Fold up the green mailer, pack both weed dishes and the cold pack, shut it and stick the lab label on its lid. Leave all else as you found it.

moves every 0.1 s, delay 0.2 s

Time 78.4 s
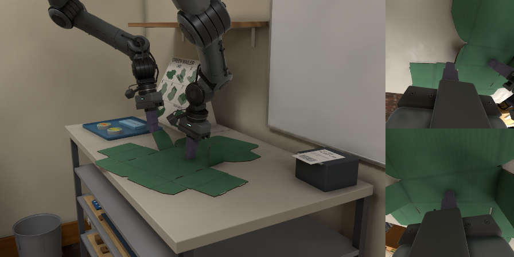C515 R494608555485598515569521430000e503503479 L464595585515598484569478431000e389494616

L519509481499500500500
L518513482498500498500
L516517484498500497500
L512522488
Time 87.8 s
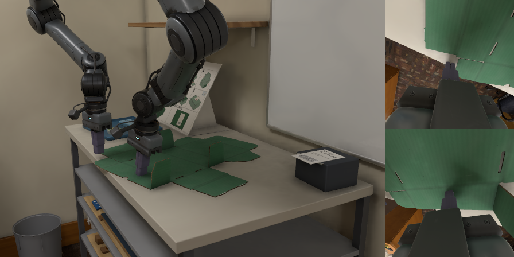C515 R459608521485598515569521431000e498509445 L421606559499600500571500430000e372499609

L502505498
L503502497
L504501496
L505499495
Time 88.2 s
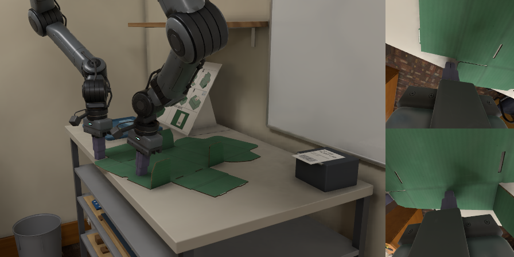C515 R459608521485598515569521431000e498509445 L422609558499600500570501429000e373500607

R500510499 L504494496
L502488498
L504484496498500497500
L505483495496500495500
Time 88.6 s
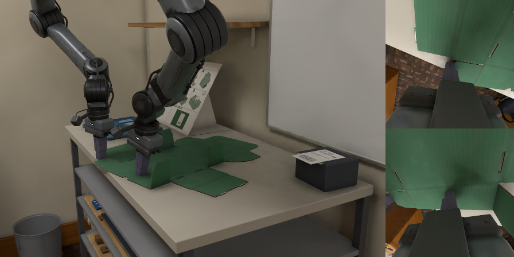C515 R459608521485598515569521431000e498509445 L423608557499600501570501429000e374501607

L506484493494500494500
L508485492493500493500e494490510
L509486491493500493500
L510487490493500493500
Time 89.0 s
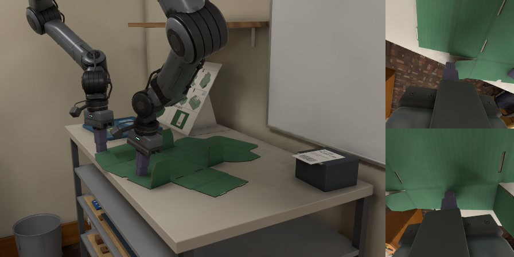C515 R459608521485598515569521431000e498509445 L425601555505600495570493429000e370497611

L511489489494500494500
L512492488494500494500
L516498484497500497500
L519504481501500501500
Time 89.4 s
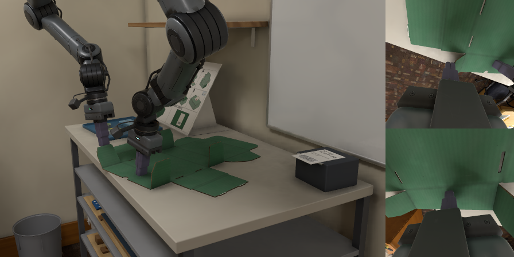C515 R459608521485598515569521431000e498509445 L428596552513598487569482430000e368495613

L521508479
L518507482e521514486
L517510484499500499500e518510489
L516514484497500497500
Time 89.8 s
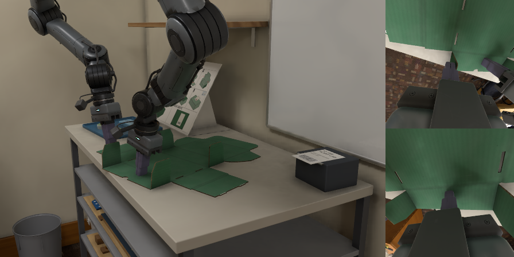C515 R459608521485598515569521431000e498509445 L436597544514598486569480430000e376501607

L512519488
L509521490
L505516494
L502508498
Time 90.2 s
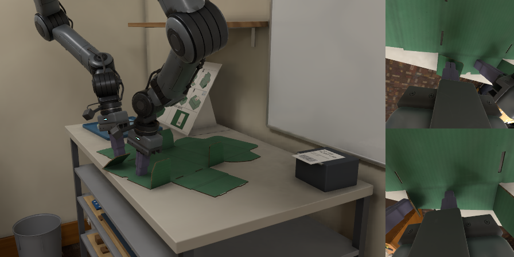C515 R459608521485598515569521431000e498509445 L443604537517597483569476431000e381506601

L500505501
R501508499 L501502502
R502500498499500499500 L503488509502500502500
R504491499498500498510 L507473519504500504500e504495509
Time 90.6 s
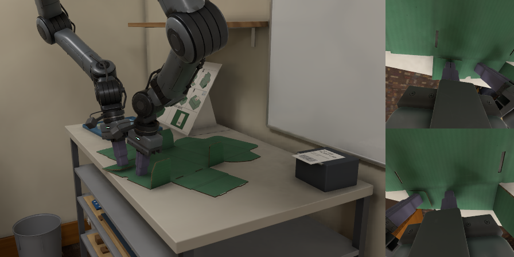C515 R459608521485598515569521431000e498508445 L444607536516597483568476431000e382507600

R510486502497500497508 L517477530505500505500e512494509
R515487508497500497517 L521491538505500505514e517495506
R517493511497500497500 L508499542504500504500e506492510
R517499513496500496527 L488502543503500503527e490488517
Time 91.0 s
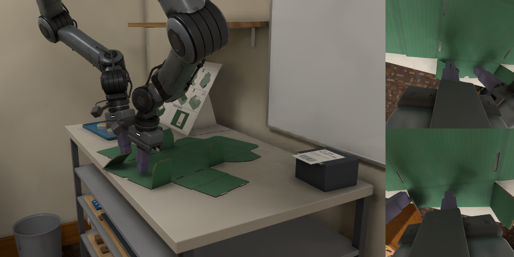C515 R462604521488599512570516430000e499508446 L449599545511599489570484430000e386505603

R517502513496500496500 L476502544503499503500e481484520
R519502514497500496518 L473502543502500502528e478483519
R520502513497500497500 L474502541502500502500e478482518
R519502514496500497510 L472504541502500502506e479483516
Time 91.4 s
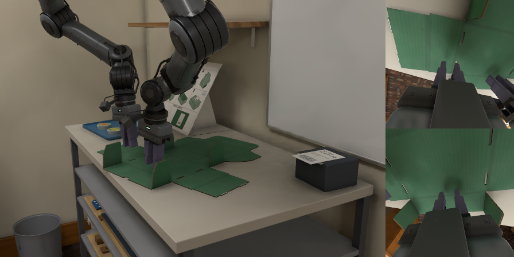C515 R470603527494600507570509430034e500509454 L444599564507600493571491430033e380498611

R518502514496500496500 L472508539502500502500e479484513
R517502513497500496500 L473512535e481486509
R511502507 L483509520
L494504506
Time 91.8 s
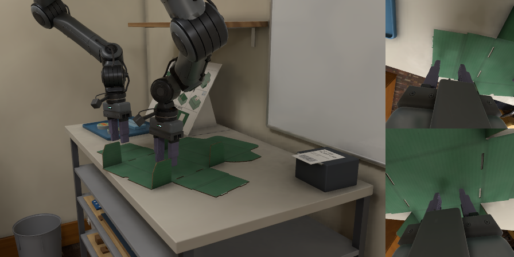C515 R478604532498600502571503429047e500509461 L433601580504600496571494429046e373493616

hold
hold
hold
hold
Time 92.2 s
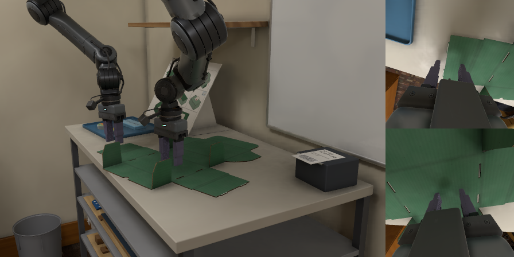C515 R481604534500600500571500429047e500508463 L429604585504600496571495429046e370491617

L501500499
hold
L501501500
R500500500 L501501500
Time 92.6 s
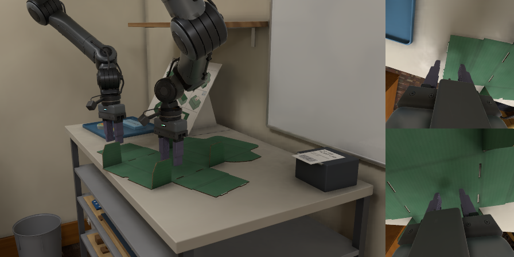C515 R480604534500600500571500429047e500508463 L429604585504600496571495429046e370491617

hold
hold
R501506500 L501506500
R502512500 L502512499
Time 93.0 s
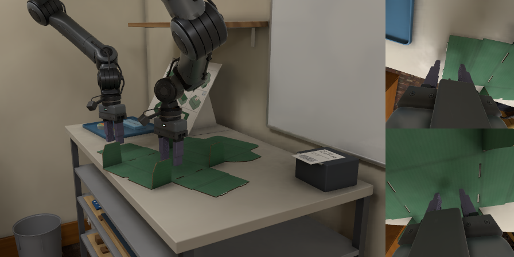C515 R480604534500600501571500429047e500508463 L430604585504600496571495429046e370491617

R502515499 L501512498
R501514499 L501509499
R500510500 L503505498
L504501497
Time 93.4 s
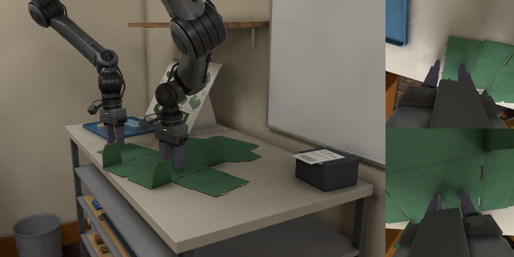C515 R481608534500600500571500429047e499509464 L430608584504600496571495429046e372493616

L505500496
L505499496
L504492497500500499500
L504484497499500498500
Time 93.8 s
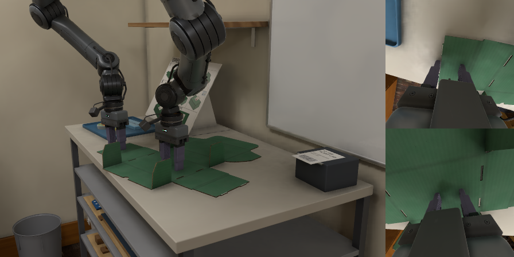C515 R481608534500600500571500429047e499509464 L432609583503600496571495429047e373494614

L506480495497500498500
L508479493497500497500
L510480491497500496500
L512482489497500496500e500495505
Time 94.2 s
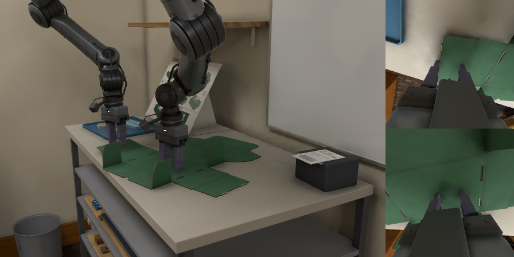C515 R481608534500600500571500429047e499509464 L432604582504600495571494430047e372492616

L513484488497500497500
L512487489497500497500
L499496501496500496500
L485506516496500495500
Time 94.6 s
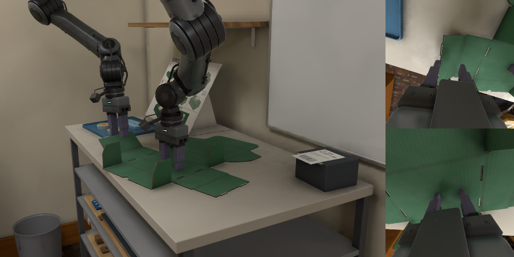C515 R481608534500600500571500429047e499509464 L435596579507599493571490430047e371490618

L480515520496500495500
L484520514495500495500
L494524506496500496500
L500524501498500497500
